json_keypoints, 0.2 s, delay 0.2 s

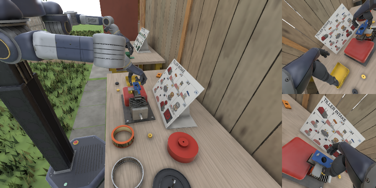R 504 2 215, 0 0 -100, 100 0 0, 54, tips 15 13 125, 24 81 126, 6 82 125, -10 40 66, -21 39 60. L 464 311 323, 0 0 -100, -91 42 0, 94, tips 15 7 124, 24 -102 125, 6 -101 125, -10 -40 66, -21 -39 59. Base. Camera 380 -688 606, 18 81 -56, 98 -21 1
{"right": {"points": [503.9, 2.6, 335.0, 466.9, 2.2, 215.0, 540.8, 2.4, 214.9], "thumb": [15.0, 12.6, 124.5], "index": [23.7, 81.2, 125.5], "middle": [6.4, 81.5, 125.1], "ring": [-9.5, 40.4, 66.0], "little": [-21.2, 39.3, 59.6]}, "left": {"points": [463.7, 310.4, 443.1, 412.3, 334.7, 323.1, 515.6, 287.1, 323.1], "thumb": [15.0, 7.5, 124.4], "index": [24.0, -101.6, 125.3], "middle": [5.9, -100.9, 125.3], "ring": [-9.9, -40.2, 66.0], "little": [-21.3, -39.3, 59.2]}, "base": [0.0, 0.0, 0.000]}

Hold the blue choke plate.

{"right": {"points": [503.7, 2.5, 317.4, 478.5, 2.2, 197.4, 529.1, 2.4, 197.5], "thumb": [15.0, 24.9, 124.5], "index": [23.7, 68.8, 125.5], "middle": [6.4, 69.1, 125.1], "ring": [-9.6, 40.7, 65.4], "little": [-21.3, 39.4, 59.0]}, "left": {"points": [463.6, 310.5, 442.1, 412.2, 334.6, 322.1, 515.3, 287.0, 322.2], "thumb": [15.1, 7.6, 124.7], "index": [24.1, -101.8, 125.3], "middle": [5.9, -101.1, 125.3], "ring": [-9.9, -40.2, 66.1], "little": [-21.1, -39.5, 59.2]}, "base": [-0.1, 0.0, 0.000]}
